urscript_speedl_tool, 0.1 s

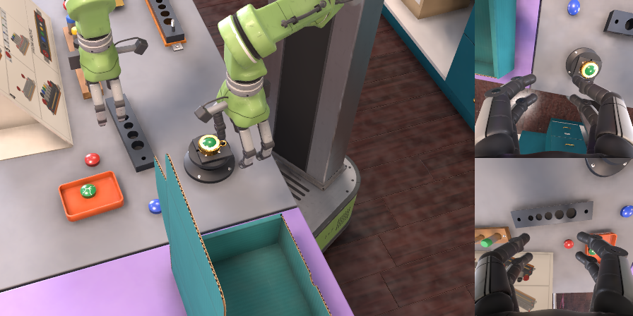R -222 942 908, 0 100 0, 33 0 -95, 74, tips 18 -45 147, 18 45 147, -18 45 147, -18 -45 146. L 38 909 779, 0 100 1, -52 -1 85, 56, tips 18 36 147, 18 -36 147, -18 -36 147, -18 36 147. Base. Camera 1056, 3 77 63, 100 -4 0

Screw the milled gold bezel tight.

speedl(in_tool([0.000, 0.000, 0.000, 0.00, 0.00, 0.00]), a=5) # right
rq_move(103) # right
set_thumb([0.000, 0.000, 0.000]) # right
set_index([0.000, 0.000, 0.000]) # right
set_middle([0.000, 0.000, 0.000]) # right
set_ring([0.000, 0.000, 0.000]) # right
speedl(in_tool([0.004, -0.008, -0.007, 0.00, 0.00, 0.00]), a=5) # left
rq_move(88) # left
set_thumb([0.000, 0.053, 0.000]) # left
set_index([0.000, -0.057, 0.000]) # left
set_middle([0.000, -0.057, 0.000]) # left
set_ring([0.000, 0.056, 0.000]) # left
set_base([0.000, 0.000, 0.00])
